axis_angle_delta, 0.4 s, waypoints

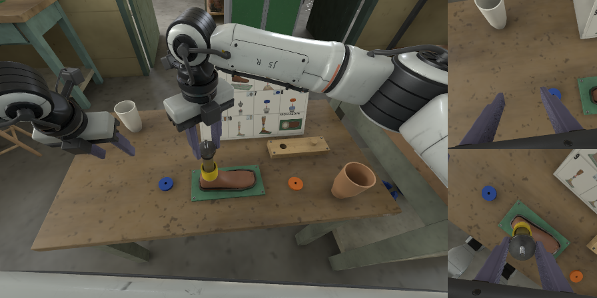R 431 58 203, 0 0 -100, 62 -78 0, 46. L 426 301 178, 31 5 -95, 16 -99 0, 66. Base. Head 2 53. Camera 144 3 576, 61 2 -79, 4 -100 0

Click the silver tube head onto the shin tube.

right position: 0.0 0.0 0.8; rotation: -0.31 0.87 0.39 0.4; gripper: 3.6
left position: 0.0 0.0 0.0
base: 0.0 0.0 0.0
head: 0.0 -0.1
